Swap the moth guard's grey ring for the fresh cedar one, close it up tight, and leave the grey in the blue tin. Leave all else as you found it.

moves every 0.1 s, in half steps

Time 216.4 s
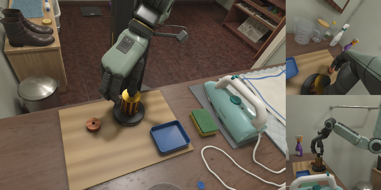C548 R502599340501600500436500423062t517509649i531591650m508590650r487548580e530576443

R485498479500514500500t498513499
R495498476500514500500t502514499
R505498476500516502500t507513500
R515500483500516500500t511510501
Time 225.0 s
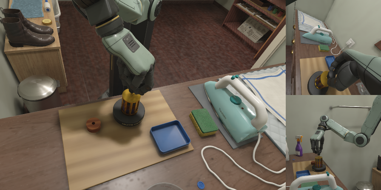C548 R509594343499600500590500456023t519534649i531576650m508576650r487552567e515569423

hold
R504496490498506500500
R509492478496512500500
R511492470490518500500
R513496467486524499500
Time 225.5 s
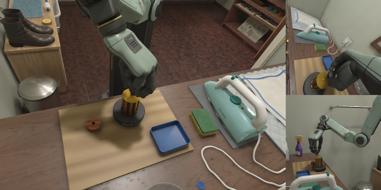C548 R511593339499600496586499448023t519534649i531576650m508576650r487552567e516570424

R518500461482528499500
R520500455480530499500
R522500451482530497500
R522498447484530497500
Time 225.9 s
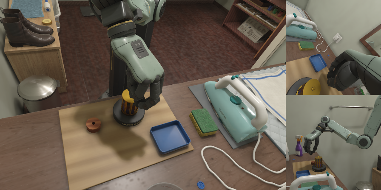C548 R515593329498599484572490432023t519534649i531576650m508576650r487552567e520572428

R522500445488532496500
R522502445492532494500
R520514447494532492500
R518528451494534492500
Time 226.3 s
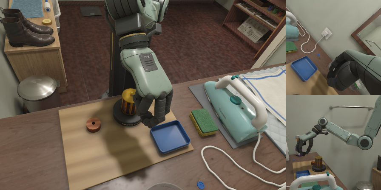C548 R519594316498598479553483417023t519534649i531576650m508576650r487552567e524572428

R513540465498534494500
R509544478504532496500
R507544486508532496500
R504542490510530496500
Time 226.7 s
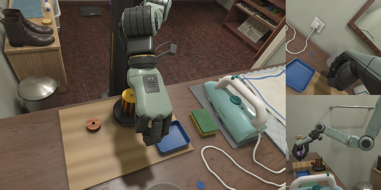C548 R522603310497599483530485406023t519534649i531576650m508576650r487552567e527573428

R502540492512530497500t503513497i498491498
R502542492514532497500
R502546494514530497500
R500546496512528497500
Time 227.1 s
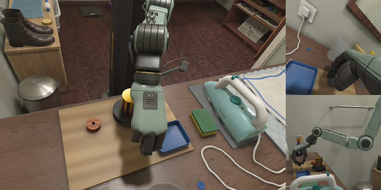C548 R522613309498600494507495400023t520534649i531576651m508575650r487552567e528572426

R500540498510524496500
R500534498508518496500
R500524500504510498500
R500516500
